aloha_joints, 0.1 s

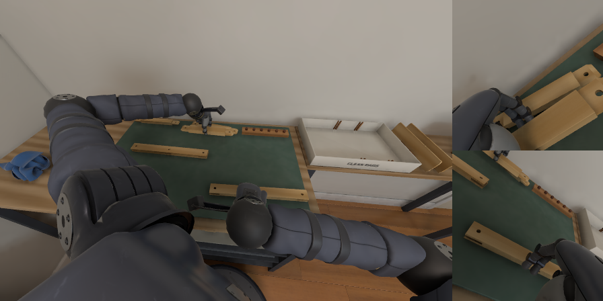R joints 68 -9 -91 122 35 -105 89, 279 163 101, 0 1 -100, 86 51 0, 57, tips 15 10 124, 24 82 126, 7 82 125, -10 40 66, -22 39 59. L joints -37 88 23 107 50 -58 66, 468 542 67, 0 0 -100, -80 -60 0, 32, tips 15 -24 124, 24 -71 125, 6 -71 125, -10 -40 60, -21 -40 55. Torso joints 649. Base. Camera 106 57 560, 49 48 -73, 70 -71 0
[-0.647, 1.528, 0.403, 1.861, 0.868, -1.014, 1.157, 0.34, 0.015, -0.024, 0.124, 0.024, -0.071, 0.125, 0.006, -0.071, 0.125, -0.010, -0.040, 0.060, -0.021, -0.040, 0.055, 1.196, -0.152, -1.584, 2.121, 0.604, -1.828, 1.549, 0.59, 0.015, 0.010, 0.124, 0.024, 0.082, 0.126, 0.007, 0.082, 0.125, -0.010, 0.040, 0.066, -0.022, 0.039, 0.059, 0.649, 0.000, 0.000, 0.000]

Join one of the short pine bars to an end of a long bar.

[-0.691, 1.622, 0.400, 1.898, 0.911, -0.922, 1.135, 0.18, 0.017, -0.047, 0.117, 0.022, -0.058, 0.122, 0.006, -0.060, 0.121, -0.010, -0.041, 0.058, -0.021, -0.040, 0.053, 1.195, -0.154, -1.581, 2.120, 0.610, -1.832, 1.546, 0.59, 0.015, 0.011, 0.124, 0.024, 0.082, 0.126, 0.007, 0.083, 0.125, -0.010, 0.040, 0.065, -0.021, 0.039, 0.059, 0.649, 0.000, 0.000, 0.000]
